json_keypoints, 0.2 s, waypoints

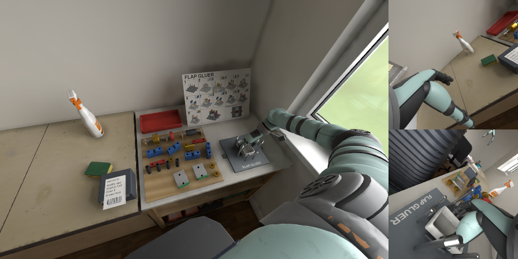R 353 -498 765, 0 0 -100, 18 98 0, 51, tips 12 8 104, 18 71 105, 4 72 105. L 338 394 1030, -1 0 -100, -100 0 1, 81, tips 13 10 103, 18 -89 104, 3 -90 105. Base. Head -27 44. Camera 118 -38 1385, 56 -33 -76, -46 -89 5
{"right": {"points": [353.0, -497.1, 884.6, 347.0, -532.4, 764.7, 360.0, -462.7, 764.5], "thumb": [12.2, 7.9, 104.4], "index": [18.5, 71.1, 105.1], "middle": [3.6, 71.7, 105.3]}, "left": {"points": [338.8, 394.6, 1150.4, 287.8, 394.3, 1030.7, 388.4, 394.6, 1030.1], "thumb": [12.8, 10.4, 103.3], "index": [17.8, -89.1, 104.2], "middle": [3.5, -89.6, 105.2]}, "base": [0.0, 0.0, 0.000], "head": [-0.477, 0.771]}

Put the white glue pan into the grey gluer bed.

{"right": {"points": [349.3, -496.2, 881.3, 347.1, -524.6, 761.4, 358.3, -469.5, 761.3], "thumb": [13.7, 25.0, 102.7], "index": [17.3, 60.3, 104.4], "middle": [3.6, 65.3, 104.5]}, "left": {"points": [338.7, 394.6, 1150.5, 287.7, 394.2, 1030.7, 388.3, 394.6, 1030.2]}, "base": [0.1, 0.0, 0.000]}
